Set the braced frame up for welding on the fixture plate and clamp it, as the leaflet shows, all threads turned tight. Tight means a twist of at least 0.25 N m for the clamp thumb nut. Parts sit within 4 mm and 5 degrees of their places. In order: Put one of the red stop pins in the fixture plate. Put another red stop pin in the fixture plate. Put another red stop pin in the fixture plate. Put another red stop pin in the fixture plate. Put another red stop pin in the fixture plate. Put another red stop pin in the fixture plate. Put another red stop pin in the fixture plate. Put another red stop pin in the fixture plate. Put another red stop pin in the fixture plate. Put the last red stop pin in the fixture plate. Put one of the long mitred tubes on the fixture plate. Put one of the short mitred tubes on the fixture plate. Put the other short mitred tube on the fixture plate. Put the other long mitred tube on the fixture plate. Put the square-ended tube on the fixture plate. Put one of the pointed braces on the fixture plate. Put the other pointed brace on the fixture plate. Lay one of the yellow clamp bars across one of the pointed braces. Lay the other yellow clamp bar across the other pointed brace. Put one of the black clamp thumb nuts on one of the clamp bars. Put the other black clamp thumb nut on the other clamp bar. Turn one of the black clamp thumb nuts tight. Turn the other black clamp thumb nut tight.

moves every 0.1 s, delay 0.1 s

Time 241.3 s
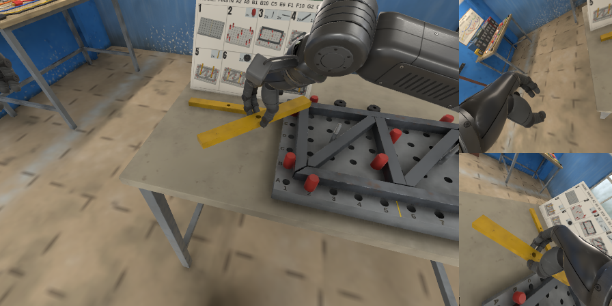C548 R518573343499600503446497584022t515529624i523566625m505566625r490542556l478542551e603541295 L403553331500600500530500405040t515481625i524426625m506426626r490460566l478461559e369532246 E500541

R545496505500480500500e528511477
R545496506500480500500e524512479
R545496506500480500500e519512482
R544497505500480500500e514509485
R543496505500480500500t503533485r500501500e510507489
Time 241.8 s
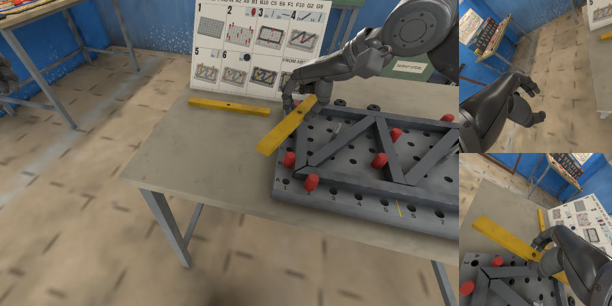C548 R540573346497600502421497561022t515529624i523566625m505566625r490542556l478542551e617547284 L403552331500600500530500405040t515481625i524426625m506426626r490460566l478461559e368533246 E500541

R543497505500480500500e507506492
R544499505500480500500e504506496
R541500505501481500500e502504498
R532507503500485499500e500505500
R521510502500490499500e500505499
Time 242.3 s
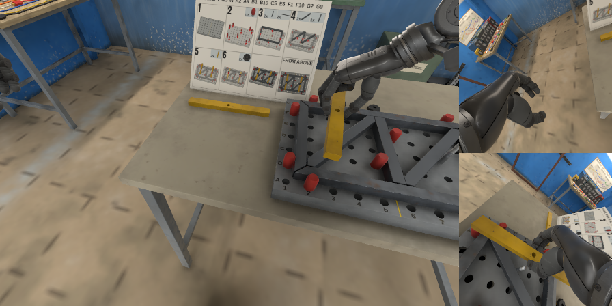C548 R561574349496600501405496531022t515529624i523566625m505566625r490543556l478542551e621551280 L403552331500600500530500405040t515481625i524426625m506426626r490460566l478461559e368532246 E500541

R510507500
R503501499
R499496499
hold
hold
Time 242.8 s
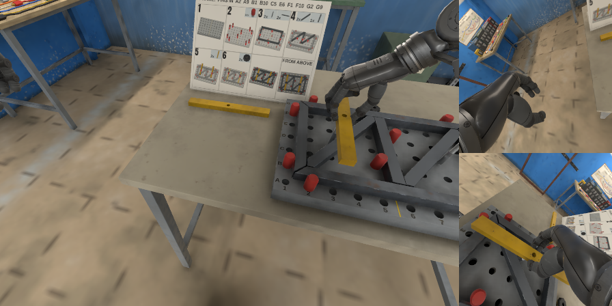C548 R565578350497600501403497525022t515529624i523566625m505566625r490543556l478542551e621552280 L403552331500600500530500405040t515481625i524426625m506426626r490460566l478461559e368532246 E500541

hold
hold
R499496498
R498496498
hold
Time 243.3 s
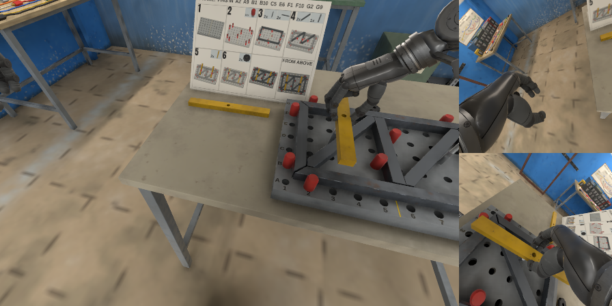C548 R565578350497600501403497525022t515529624i523566625m505566625r490543556l478542551e621552280 L403553331500600500530500405040t515481625i524426625m506426626r490460566l478461559e368532246 E500541

hold
hold
R500498499499499500500
R500500499t502533485m500484493
R500503498499499500500
R500504498
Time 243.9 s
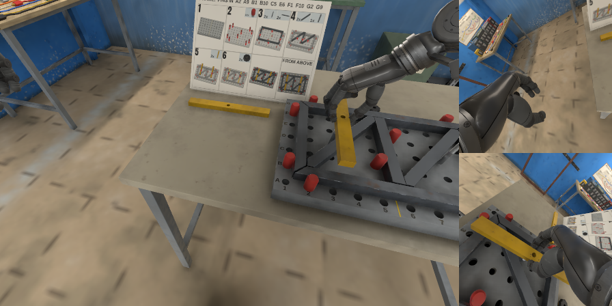C548 R565579350497600499403497524022t514529624i523566625m505566625r490543556l478542551e620553280 L403553331500600500530500405040t515481625i524426625m506426626r490460566l478461559e368532246 E500541

R500505498
R500507499
R500510499
R500513499t505533486i498482493
R500513499
